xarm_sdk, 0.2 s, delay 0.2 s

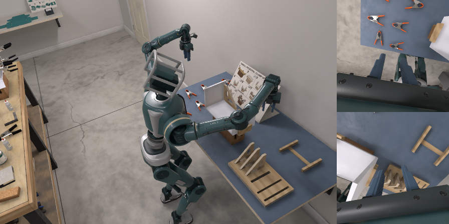R 600 -219 1084, 0 1 -100, 75 -66 -1, 40. L 330 360 1221, -1 0 -100, 11 -99 0, 34. Base. Camera -229 -1200 2163, 17 74 -65, 94 -32 -12
right.set_servo_cartesian([600.0, -218.7, 1083.7, -179.7, -0.5, 49.0])
right.set_gripper_position(306)
left.set_servo_cartesian([329.7, 360.4, 1221.5, 179.9, 0.6, 6.6])
left.set_gripper_position(266)
base.move(0.0, 0.0, 0.0)

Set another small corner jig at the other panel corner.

right.set_servo_cartesian([549.7, -295.4, 1033.1, -179.5, -0.2, 31.3])
left.set_servo_cartesian([329.7, 360.2, 1221.6, 180.0, 0.5, 6.6])
base.move(-0.1, -0.1, 0.0)
